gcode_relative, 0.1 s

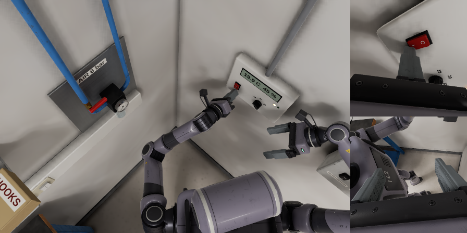R 281 -151 1363, 9 74 -67, 90 -34 -26, 94. L 535 -81 1249, 69 -69 -21, -33 -56 76, 0. Camera 10 187 2241, 39 -2 -92, -3 -100 1

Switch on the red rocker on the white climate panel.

T2 G91 G1 X-16.8 Y-2.7 Z2.0 A-1.4 B0.3 C-0.9 S30.0
